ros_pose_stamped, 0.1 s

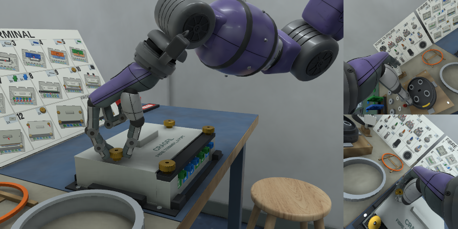R 423 36 74, 0 0 -100, 95 33 0, 15, tips 15 31 124, 24 62 125, 6 61 124, -10 42 56. L 411 353 255, 0 0 -100, -100 0 0, 96, tips 15 12 123, 21 -106 124, 4 -106 125, -13 -107 122. Base. Camera 156 400 245, 41 -88 -25, -91 -42 -1
right_pose: {position: {x: 0.4228, y: 0.0357, z: 0.0738}, orientation: {x: -0.581, y: -0.814, z: -0.001, w: 0.003}}
right_gripper: {position: 0.0149}
right_thumb: {thumb_x: 0.0152, thumb_y: 0.0314, thumb_z: 0.1241}
right_index: {index_x: 0.0240, index_y: 0.0618, index_z: 0.1253}
right_middle: {middle_x: 0.0058, middle_y: 0.0609, middle_z: 0.1244}
right_ring: {ring_x: -0.0103, ring_y: 0.0424, ring_z: 0.0561}
left_pose: {position: {x: 0.4112, y: 0.3529, z: 0.2551}, orientation: {x: -0.707, y: 0.707, z: 0.001, w: 0.000}}
left_gripper: {position: 0.0960}
left_thumb: {thumb_x: 0.0150, thumb_y: 0.0120, thumb_z: 0.1231}
left_index: {index_x: 0.0211, index_y: -0.1057, index_z: 0.1242}
left_middle: {middle_x: 0.0039, middle_y: -0.1062, middle_z: 0.1253}
left_ring: {ring_x: -0.0126, ring_y: -0.1069, ring_z: 0.1215}
base: {forward: 0.0000, left: 0.0000, turn_left: 0.000}

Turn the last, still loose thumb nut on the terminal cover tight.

right_pose: {position: {x: 0.4238, y: 0.0360, z: 0.0737}, orientation: {x: -0.762, y: -0.647, z: 0.000, w: -0.002}}
right_gripper: {position: 0.0001}
right_thumb: {thumb_x: 0.0168, thumb_y: 0.0411, thumb_z: 0.1213}
right_index: {index_x: 0.0227, index_y: 0.0559, index_z: 0.1236}
right_middle: {middle_x: 0.0057, middle_y: 0.0575, middle_z: 0.1234}
right_ring: {ring_x: -0.0102, ring_y: 0.0424, ring_z: 0.0559}
left_pose: {position: {x: 0.4115, y: 0.3529, z: 0.2550}, orientation: {x: -0.707, y: 0.707, z: 0.001, w: 0.000}}
base: {forward: 0.0000, left: -0.0002, turn_left: 0.000}
